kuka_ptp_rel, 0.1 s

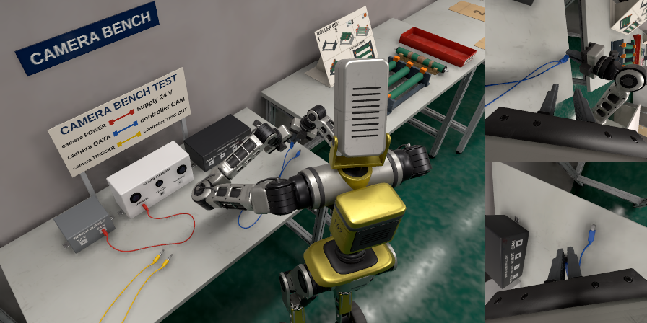R joints 36 -3 -22 87 20 -96 58, 540 -29 99, 33 31 -89, -42 -80 -43, 7. L joints 51 44 -44 133 63 -81 80, 402 71 235, 42 -52 -74, 0 -82 57, 30. Torso joints 427. Base. Camera -614 508 1281, 67 -18 -72, -29 -96 -4

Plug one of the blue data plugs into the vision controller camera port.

R: PTP_REL {A1 -1.16, A2 0.38, A3 1.32, A4 1.85, A5 2.90, A6 0.76, A7 -2.24}
R: GRIP(0.0)
